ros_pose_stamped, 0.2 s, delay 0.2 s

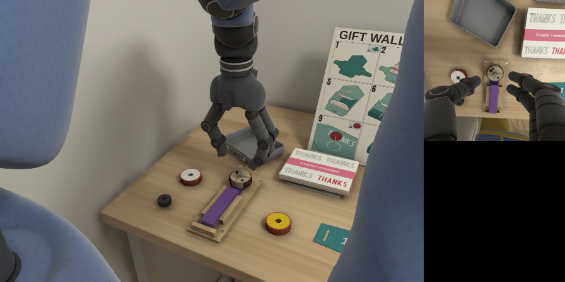R 563 203 92, 0 0 -100, 20 -98 0, 55, tips 0 -39 176, 15 38 178, -15 38 178. Camera 33 -227 553, 61 58 -53, 66 -75 -6
pose: {position: {x: 0.5628, y: 0.2027, z: 0.0922}, orientation: {x: 0.995, y: 0.102, z: -0.001, w: 0.002}}
gripper: {position: 0.0548}
thumb: {thumb_x: 0.0000, thumb_y: -0.0394, thumb_z: 0.1761}
index: {index_x: 0.0152, index_y: 0.0380, index_z: 0.1779}
middle: {middle_x: -0.0152, middle_y: 0.0378, middle_z: 0.1782}

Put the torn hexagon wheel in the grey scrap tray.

pose: {position: {x: 0.5627, y: 0.2027, z: 0.0872}, orientation: {x: 0.995, y: 0.102, z: 0.000, w: 0.001}}
gripper: {position: 0.0552}
thumb: {thumb_x: 0.0000, thumb_y: -0.0388, thumb_z: 0.1762}
index: {index_x: 0.0152, index_y: 0.0374, index_z: 0.1778}
middle: {middle_x: -0.0152, middle_y: 0.0380, middle_z: 0.1781}
